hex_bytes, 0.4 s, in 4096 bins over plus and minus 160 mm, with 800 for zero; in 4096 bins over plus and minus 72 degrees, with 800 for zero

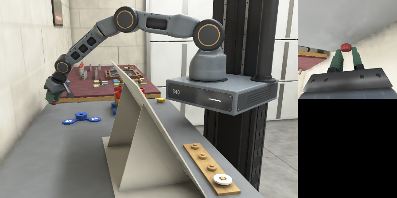R -445 303 1207, -44 86 25, -48 0 -88, 27. Base. Camera 360, 0 25 97, 100 1 0

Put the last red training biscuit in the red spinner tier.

AA16754479787FDA8DBCE800800800
